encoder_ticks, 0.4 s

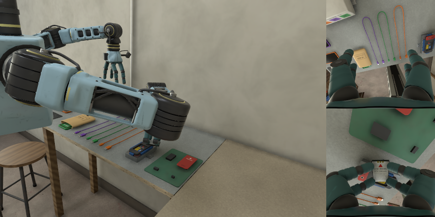R joints 71 39 -84 101 -106 87 20, 458 -130 53, 0 0 -100, -75 -67 0, 22, tips 19 -19 109, 19 19 109, -19 19 109, -19 -19 109. L joints 105 52 -91 105 -78 99 -37, 458 210 253, 0 0 -100, 0 -100 0, 112, tips 19 66 131, 19 -66 131, -19 -66 131, -19 66 131. Torso joints 705. Base. Camera 5 -716 474, 61 72 -34, 78 -63 6
2855,2487,1088,3197,845,3035,2281,22,19,-19,109,19,19,109,-19,19,109,-19,-19,109,3247,2639,1016,3237,1161,3170,1632,112,19,66,131,19,-66,131,-19,-66,131,-19,66,131,705,0,0,2048

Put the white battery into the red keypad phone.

2875,2462,1050,3239,849,3023,1842,7,19,-13,106,19,10,104,-19,10,104,-19,-10,104,3247,2639,1016,3237,1161,3170,1632,112,19,66,131,19,-66,131,-19,-66,131,-19,66,131,705,0,0,2048
